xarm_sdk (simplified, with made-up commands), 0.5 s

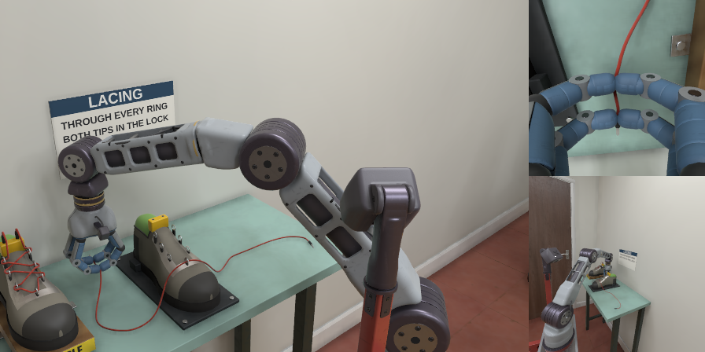R 785 472 46, -1 2 -100, -4 100 2, 0, tips 19 -7 131, 18 5 131, -18 8 129, -18 -7 129. Base. Camera -189 696 697, 76 -51 -41, -55 -84 2
arm.set_servo_cartesian([784.9, 471.7, 45.8, 178.7, -0.7, -177.7])
arm.set_gripper_position(0)
arm.move_thumb(19.0, -7.0, 130.6)
arm.move_index(18.4, 5.4, 131.2)
arm.move_middle(-18.4, 7.7, 129.1)
arm.move_ring(-18.4, -7.3, 129.2)
base.move(0.0, 0.0, 0.0)

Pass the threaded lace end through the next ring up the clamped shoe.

arm.set_servo_cartesian([723.9, 459.3, 88.3, 165.8, 0.6, -213.0])
arm.move_thumb(18.9, 7.4, 119.8)
arm.move_index(18.4, -17.1, 113.3)
arm.move_middle(-18.4, -12.3, 115.0)
arm.move_ring(-18.4, 13.0, 115.1)
base.move(0.1, 0.0, 0.0)
